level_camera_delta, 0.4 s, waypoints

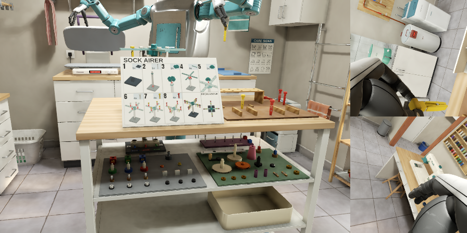R -658 -103 1927, 0 100 0, -59 0 -81, 96, tips 15 -12 123, 21 106 124, 4 106 125. L 227 -85 1285, 41 91 -8, 16 1 99, 7, tips 15 -31 124, 16 -61 125, 7 -45 62. Base. Camera 1208, 1 27 96, 100 -2 0

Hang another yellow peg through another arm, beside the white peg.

R500500500 L357492590501541501493t500491498i501509497m500500500 B500500500
